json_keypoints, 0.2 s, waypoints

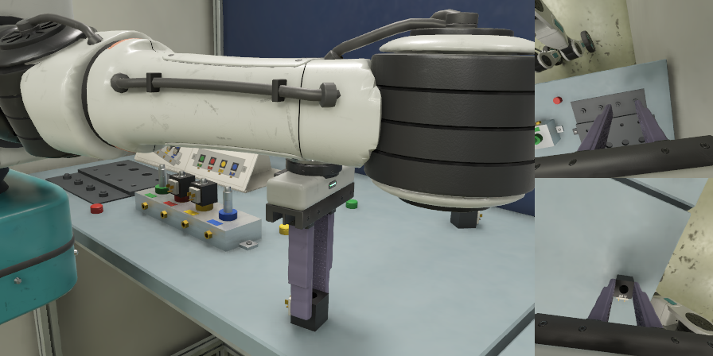R 295 -336 18, 0 0 -100, -100 -7 0, 33. L 420 421 136, 0 0 -100, 19 98 0, 46. Base. Camera -188 -635 339, 77 58 -28, 60 -80 1
{"right": {"points": [295.2, -335.8, 138.2, 321.8, -334.5, 18.2, 268.7, -338.1, 18.2]}, "left": {"points": [419.7, 420.4, 255.9, 426.0, 453.1, 136.0, 413.5, 388.1, 135.8]}, "base": [0.0, 0.0, 0.000]}

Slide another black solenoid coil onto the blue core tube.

{"right": {"points": [296.1, -333.9, 166.2, 306.2, -333.5, 46.2, 286.3, -335.0, 46.2]}, "left": {"points": [419.7, 419.4, 256.2, 426.1, 452.6, 136.4, 413.4, 387.7, 135.9]}, "base": [0.0, 0.0, -0.001]}
